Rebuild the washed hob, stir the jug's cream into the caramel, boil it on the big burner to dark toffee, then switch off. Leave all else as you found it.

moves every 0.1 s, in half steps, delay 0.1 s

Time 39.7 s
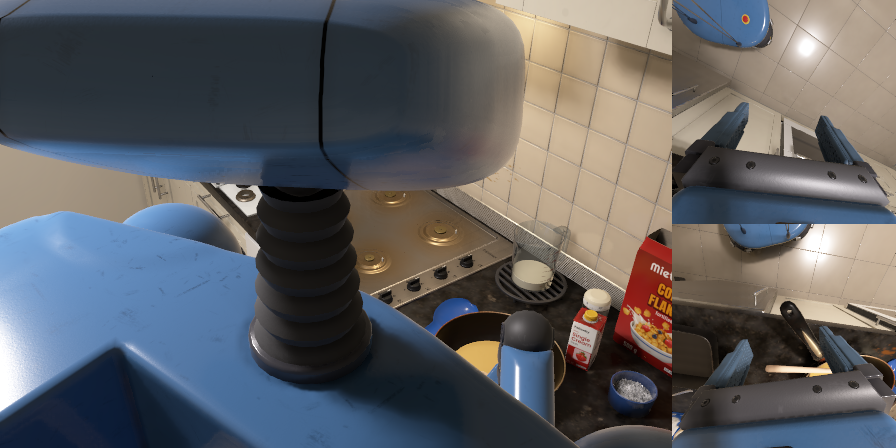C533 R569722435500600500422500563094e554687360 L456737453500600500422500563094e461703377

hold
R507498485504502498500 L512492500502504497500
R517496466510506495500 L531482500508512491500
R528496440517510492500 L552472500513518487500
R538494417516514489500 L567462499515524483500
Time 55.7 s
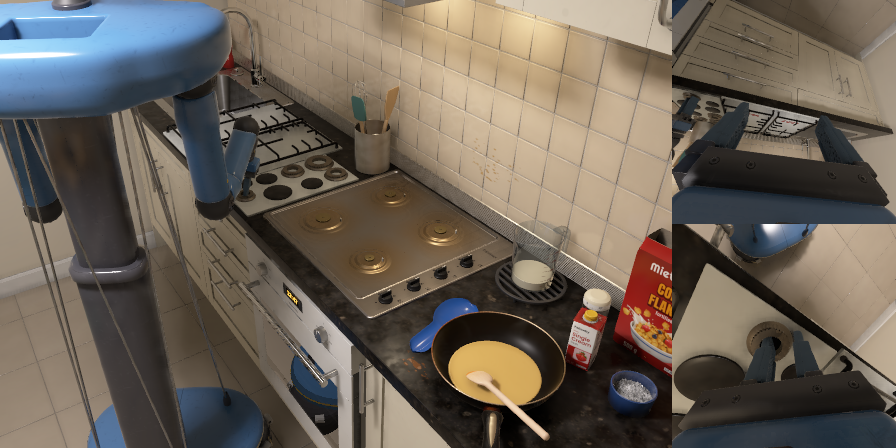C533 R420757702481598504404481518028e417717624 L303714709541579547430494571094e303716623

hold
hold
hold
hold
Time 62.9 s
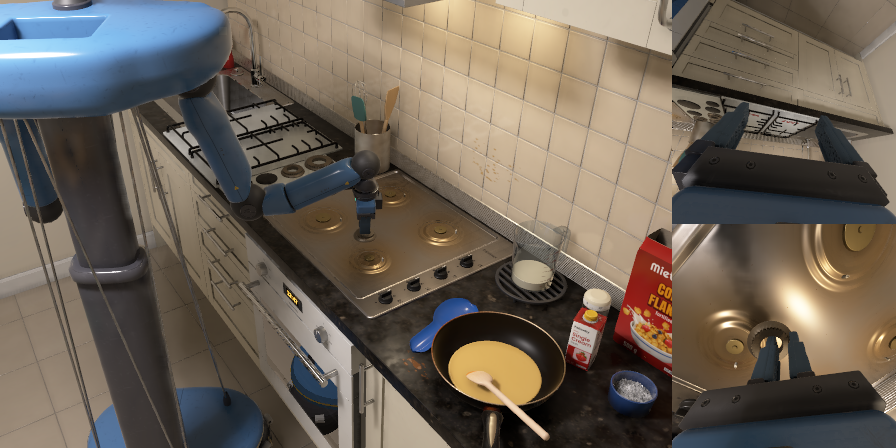C533 R518749634499598519498481598017e441713618 L304714709541579546430494571094e303716623

R500514500
hold
hold
hold
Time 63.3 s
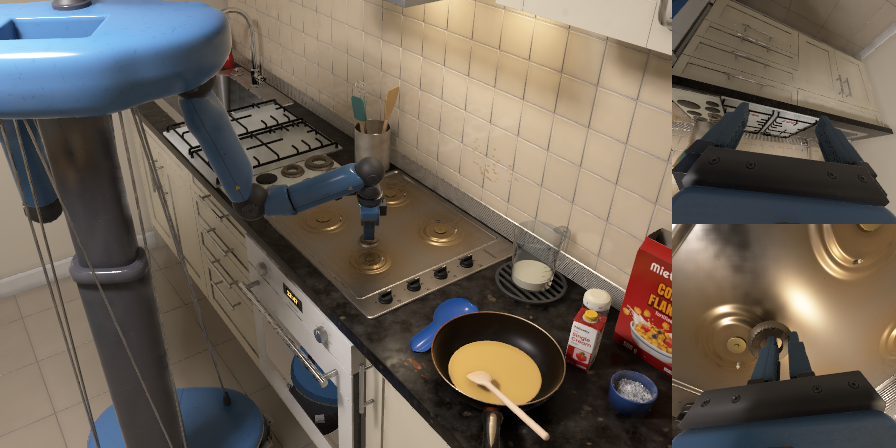C533 R519752633500598519500481598017e442713617 L303714709541579546430495571094e303716623

R500502481
R499504460
R499504450
R499506450
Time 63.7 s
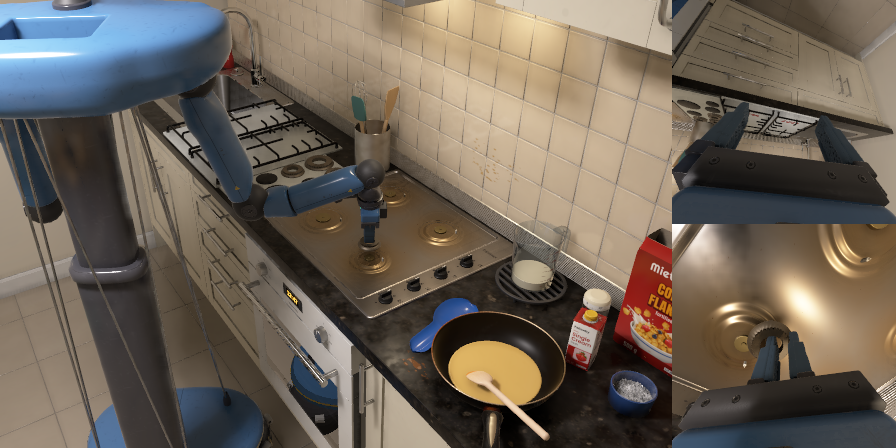C533 R519752629500598520500480598017e441713616 L303714709541579546430495571094e303716623

R498508461
R499510478
R499512490
R499514497
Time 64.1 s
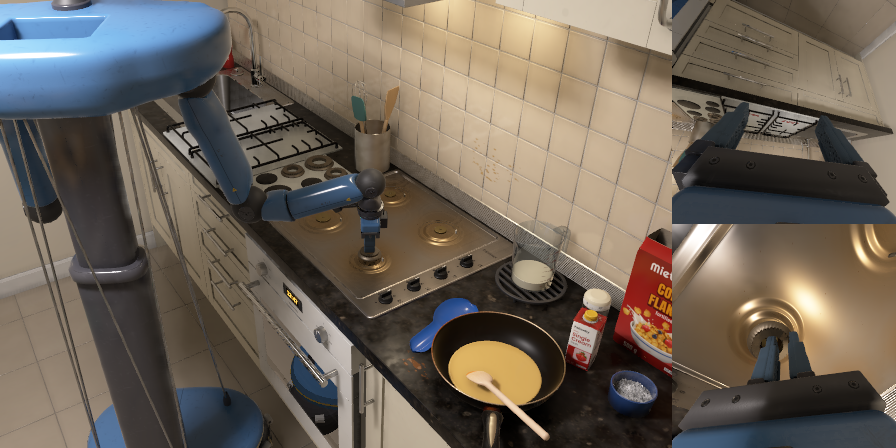C533 R519754621500598520500480598017e441713614 L303714709541579547430494571094e303716623

R500514500
R500512500
R500506500
hold
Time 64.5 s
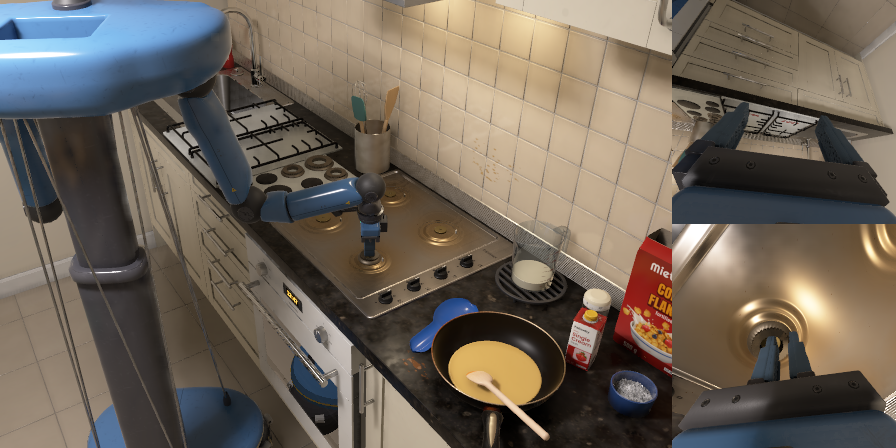C533 R519757620500598519500481598017e441713614 L303714709541579547430495571094e303716623

hold
R503502499500500500500
hold
hold
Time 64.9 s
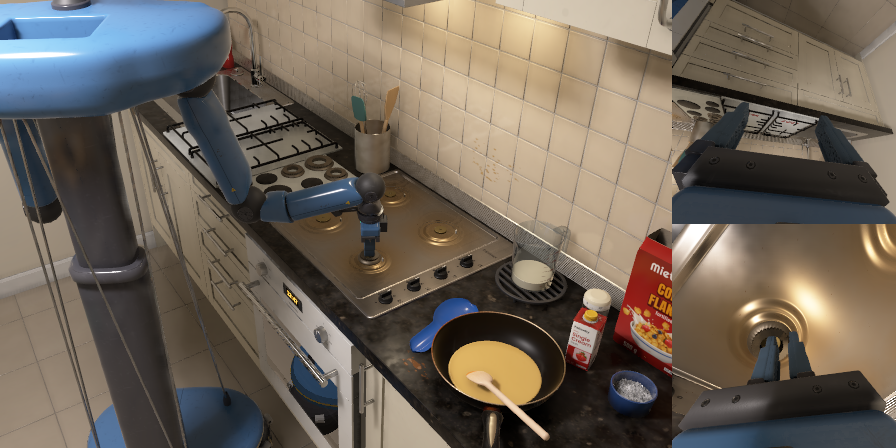C533 R519757620500598519500481598017e441713614 L303714709541579546430495571094e303716623

hold
R501500498
hold
hold
hold
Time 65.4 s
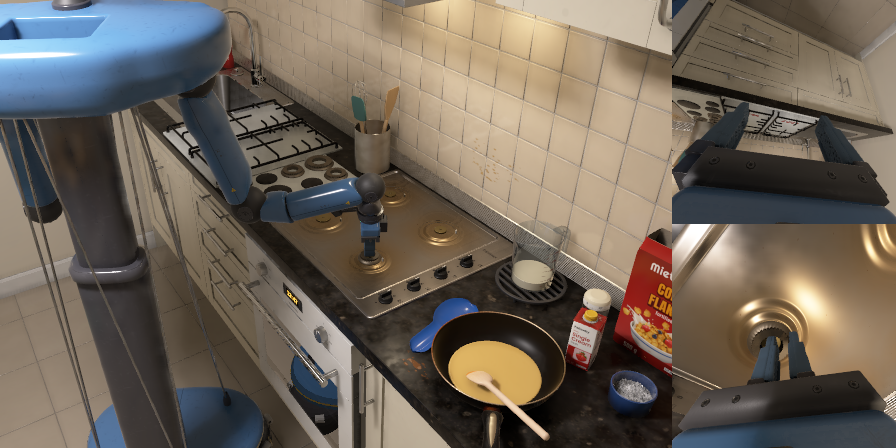C533 R519757620500598519500481598017e441713614 L303714709541579547430495571094e303716623

R500500500
hold
hold
hold
hold
R500500500500500500510
R500500500500500500509
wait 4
